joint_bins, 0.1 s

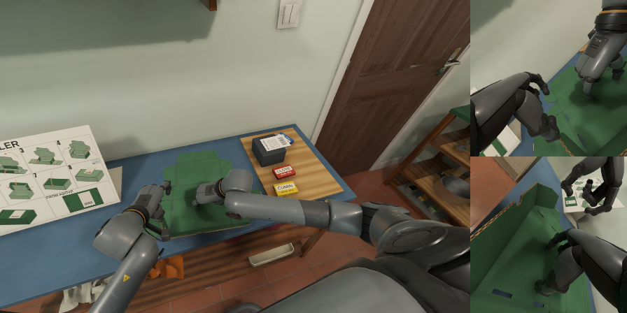R joints 17 44 -53 111 30 -43 -12, 503 -75 799, 29 -8 -95, 37 93 3, 45, tips 17 4 122, 27 89 122, 6 44 75, -13 40 67. L joints -1 29 -40 121 -7 -49 33, 506 66 884, 32 -12 -94, -87 36 -34, 29, tips 18 -15 108, 27 -78 109, 6 -44 75, -13 -40 67. Torso joints 693. Base. Camera 121 -29 1448, 64 -25 -73, -37 -93 0

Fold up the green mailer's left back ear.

128 128 128 128 128 128 128 115 128 129 128 128 128 128 128 128 128 128 128 128 128 128 128 128 128 128 128 76 128 128 128 128 128 128 128 128 128 128 128 128 128 128 128 128
